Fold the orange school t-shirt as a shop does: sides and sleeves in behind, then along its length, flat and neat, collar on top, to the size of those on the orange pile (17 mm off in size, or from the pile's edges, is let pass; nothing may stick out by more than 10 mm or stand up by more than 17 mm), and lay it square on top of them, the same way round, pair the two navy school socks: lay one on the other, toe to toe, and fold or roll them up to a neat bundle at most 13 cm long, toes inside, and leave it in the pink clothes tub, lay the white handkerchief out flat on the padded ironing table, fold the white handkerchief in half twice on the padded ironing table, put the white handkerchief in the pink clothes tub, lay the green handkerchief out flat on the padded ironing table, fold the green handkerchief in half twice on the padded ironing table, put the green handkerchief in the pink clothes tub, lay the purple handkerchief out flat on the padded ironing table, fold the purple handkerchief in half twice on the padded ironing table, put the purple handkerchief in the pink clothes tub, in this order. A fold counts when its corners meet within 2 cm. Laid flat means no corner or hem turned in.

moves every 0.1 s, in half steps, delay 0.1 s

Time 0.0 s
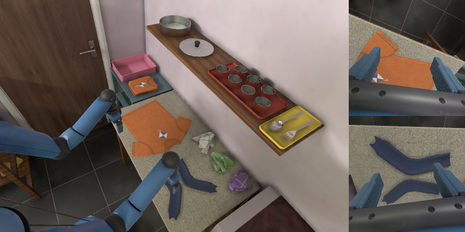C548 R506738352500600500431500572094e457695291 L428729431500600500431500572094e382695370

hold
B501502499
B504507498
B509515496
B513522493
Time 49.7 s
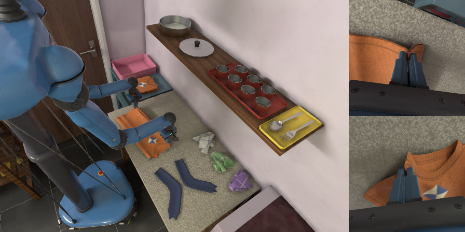C548 R505770436500600500424500435004e441700389 L442770511500600500577500564007e374702470

R486464488 L486464488
R486464488 L486464490
R487464486 L485464488
R487466486 L485466488
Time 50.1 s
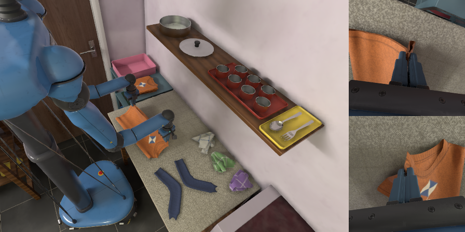C548 R502762434500600500424500435004e437702386 L439762509500600500577500564007e370703468

R483468485 L485468488
R479472484500500498500 L481472485500500500500
R480474482 L480476482500500498500
R480476482502500499500 L478476482502500499500
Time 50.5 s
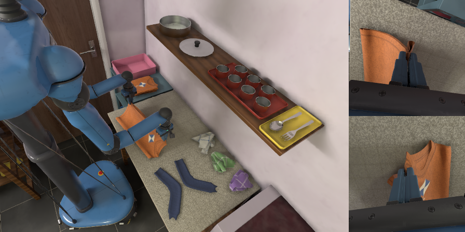C548 R498755431501600501424501435004e433703383 L435755506500600501577500564007e366704465

R480474482 L478474482502500499500
R478474482500500498500 L480474482
R480474482500500498500 L482474483500500498500
R480476482502500499500 L480474482502500499500
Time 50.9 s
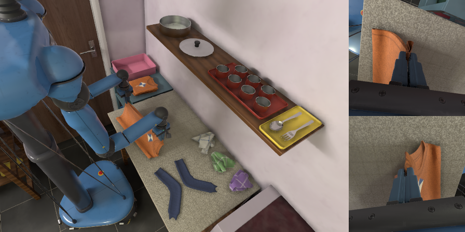C548 R493749427502600502424503435004e428704379 L430749502502600502577497564007e361704462

R480476482 L479474484502500499500
R480476482500500498500 L478476482500500498500
R474478479500500498500 L474480479500500498500
R469482476 L471484476
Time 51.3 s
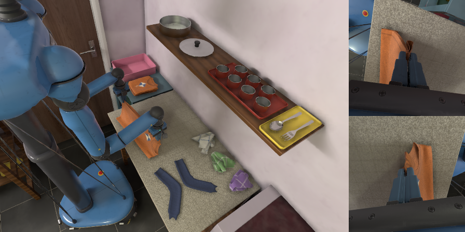C548 R489744423504600503424505435004e424704376 L426743498503600503576495564007e356704459

R470484474 L470484474
R470486474500500498500 L468484473500500498500
R470486474 L468486473
R471486476 L471486476
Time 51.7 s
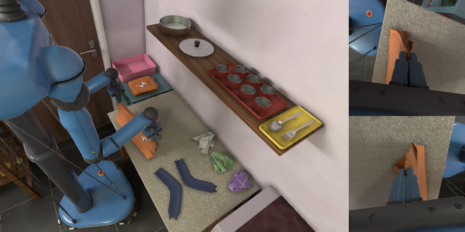C548 R482740417505600504424506435004e417704371 L419740492505600504576494564007e348704455

R481492485502500500500 L483492485502500500500
L495498495
L500500500
hold
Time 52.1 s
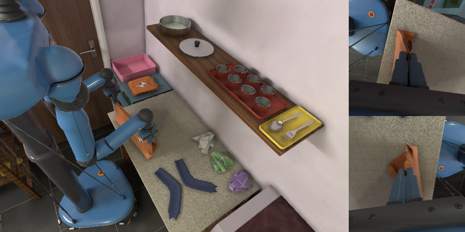C548 R478738413505600505424507435004e412704368 L415738489505600505576493564007e343703453

hold
hold
hold
hold
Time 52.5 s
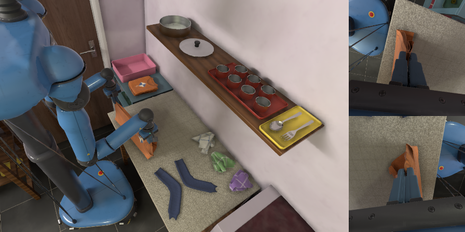C548 R478738414505600505424507435004e412704368 L415738489505600505576493564007e343703453

hold
hold
hold
hold
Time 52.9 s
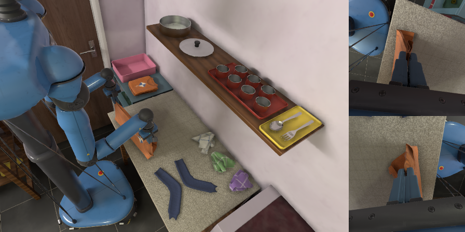C548 R478738414505600505424507435004e412704368 L415738489505600505576493564007e343703453

hold
hold
hold
hold
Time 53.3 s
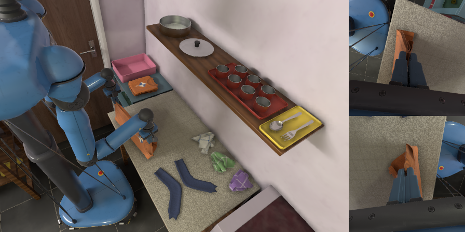C548 R478738414505600505424507435004e412704368 L415738489505600505576493564007e343703453

hold
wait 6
R505476503506500491500 L505476503506500491500
R511452507515500481500 L510454509515500481500
R510444509518500478500 L510446509518500480500
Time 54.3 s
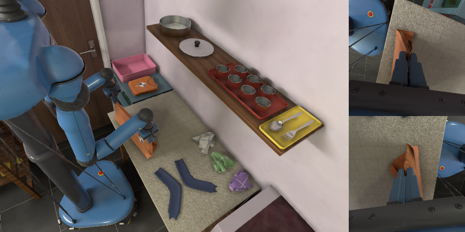C548 R479736414508599507424510436004e412704367 L416736489507599507576490564007e343703453

R508446508518500480500 L508446508518500480500
R510446509518500480500 L510446509518500480500
R514448512518500480500 L514446512518500480500
R520454518515500483500 L520454518515500483500
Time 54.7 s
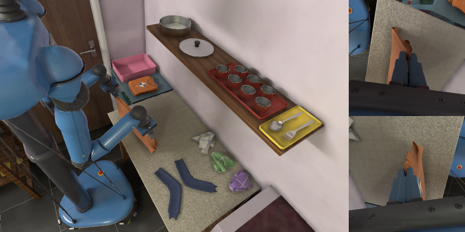C548 R481724416524595520428531438004e408703365 L418724491523595520573469561007e338702452

R528460521512500486500 L527462523512500486500
R531462524512500486500 L530462526512500486500
R530464526511500488500 L530462526512500486500
R530462526509500488500 L529462524509500488500
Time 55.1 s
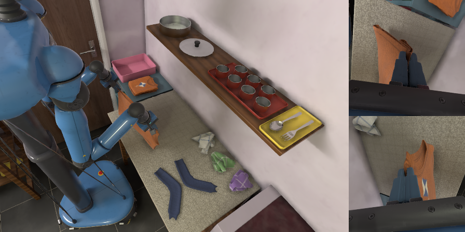C548 R486714420534589529432545442004e409704366 L423714496534589530568455557007e340703453

R529460524510500486500 L529462524509500488500
R527460523512500486500 L529462524512500486500
R527462523512500486500 L527462523511500488495
R529462524512500486500 L529460524511500488500
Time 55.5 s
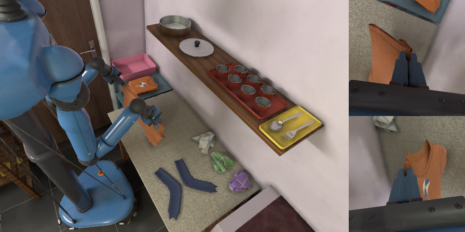C548 R493706426542583536437556446004e414704369 L430706502542583536563444553007e345704455

R531464524509500488500 L529464526509500488500
R534474527508500492500 L532474527507500489500
R536484530505500495500 L536484530506500493500
R535488532503500495500 L537488532505500495500
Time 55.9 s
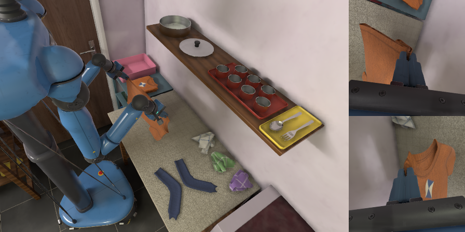C548 R500698432549576542442565451004e420704373 L436699507549576542558436549005e351704457

R535488532503500495500 L537488532505500495500
R536488530505500495500 L535488532503500495500
R536488530505500495500 L536488530503500495500
R536488530503500495500 L536488530505500495500
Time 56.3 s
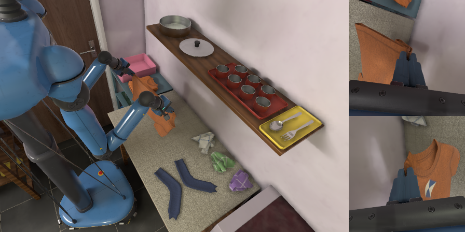C548 R508696439552573544444568453004e427704378 L445696515552573544556432547005e359704461

R536488530503500495500 L536488530505500495500
R537488532505500495500 L535488532503500495500
R537488532505500495500 L535488532503500495500
R536486530503502495500 L536488530505500495500
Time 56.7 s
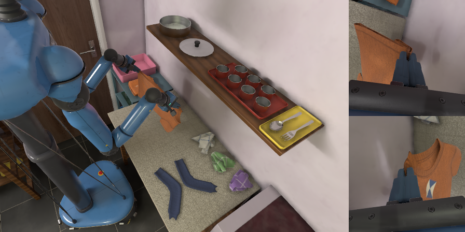C548 R516694446554570546447571455004e434703383 L453694521554570546554429545005e367703465

R536488530503502495500 L536488530505500495500
R536492530503500495500 L536492530
R536496530 L536496530
R535498532502500499500 L535498532500498498500
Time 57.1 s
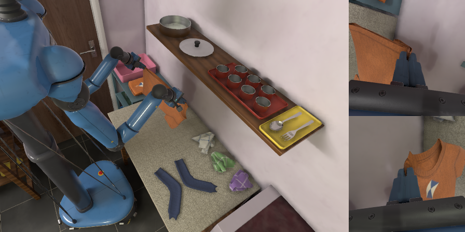C548 R526691454557567548449574457004e442700389 L462692529556567548552426543005e376701471

R537500532502500499500 L537500532503498497500
R538500530 L537498532
R536498530500500498500 L536498530
R536498530503500497500 L536498530500500498500
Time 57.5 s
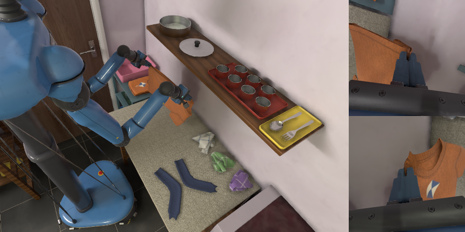C548 R534692461557566549449575458004e448697394 L471691536557566549550425542005e382699475

R536498530 L535500532
R536498530 L535498532502500499500
R534498529500500498500 L534498527
R520500518 L521498516500500498500
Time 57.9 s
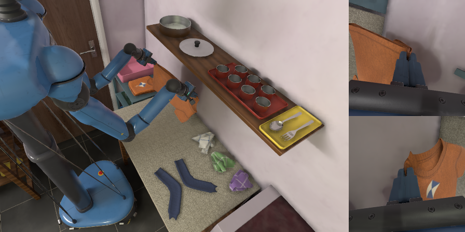C548 R541691467558565549450576458004e452695397 L478692543557565550550424542005e387697478

L505498505
hold
L497498497
hold
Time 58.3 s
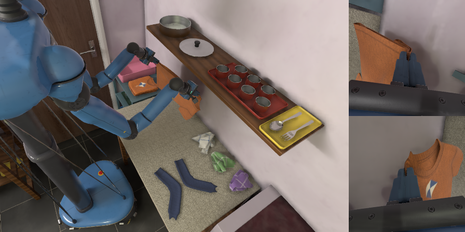C548 R544692470558564549451576458004e454693399 L481691545558565550549424542005e389695480

hold
R502500500
hold
hold
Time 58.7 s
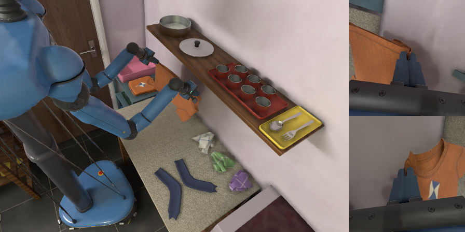C548 R544691469558564549451576458004e454693399 L481692545558565550549424542005e389695480

hold
hold
hold
hold
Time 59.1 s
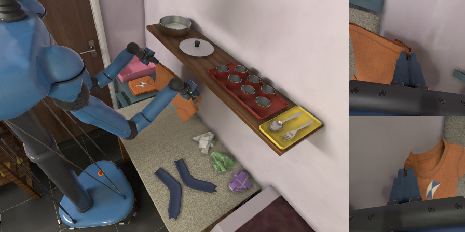C548 R544691469558564549451576458004e454693399 L481692545558565550549424542005e389695480

hold
hold
hold
hold
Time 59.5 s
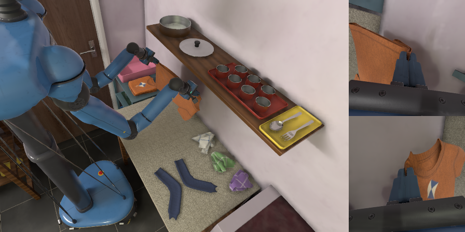C548 R544692469558564549451576458004e454693399 L481692545558565550549424542005e389695480

hold
hold
hold
hold
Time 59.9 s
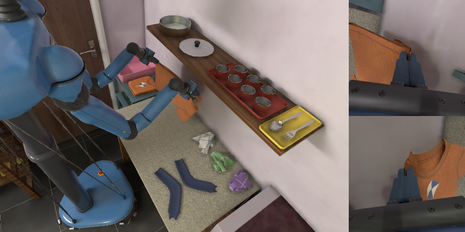C548 R544691469558564549451576458004e454693399 L481692545558565550549424542005e389695480

hold
hold
hold
hold
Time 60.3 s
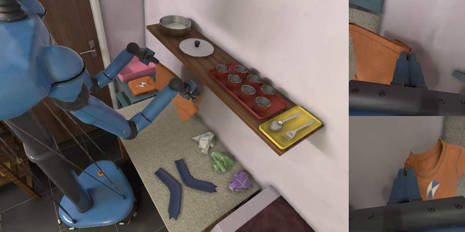C548 R544691469558564549451576458004e454693399 L481692545558565550549424542005e389695480

hold
hold
hold
hold
hold
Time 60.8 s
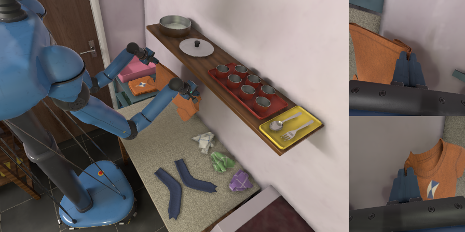C548 R544691469558564549451576458004e454693399 L481692545558565550549424542005e389695480

hold
R497516497 L497516497
R495532495 L495534495
R493538494 L493538494
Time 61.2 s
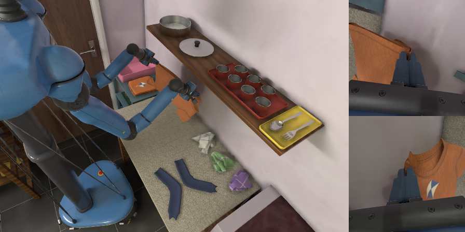C548 R544695469558564549451576458004e453694397 L480695544558565550549424542005e387697479

R493540494 L493538494
R493538494 L493538494
R491536494 L491536494
R485526488 L485528488
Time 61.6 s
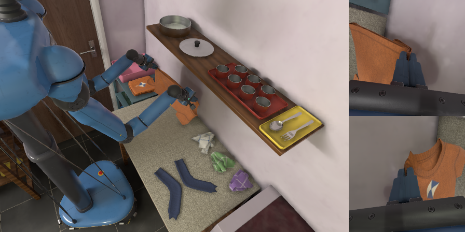C548 R542703468558565549451576458004e450696395 L479703543558565550549424542005e384698476

R474518479 L476516480
R471512474500500502500 L469510476
R471510474 L469510476500500502500
R471510476 L471512476
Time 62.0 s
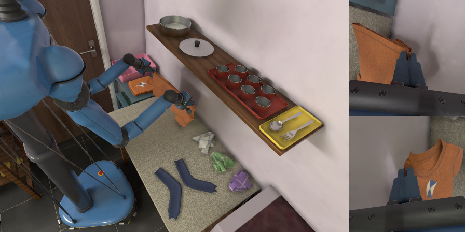C548 R537707463558565549450576458004e444699391 L474707539558565550549424542005e378701473

R473512477 L473514477498500501500
R476520480498500501500 L476522480
R479528484 L479528484500500502500
R481532485 L481530485
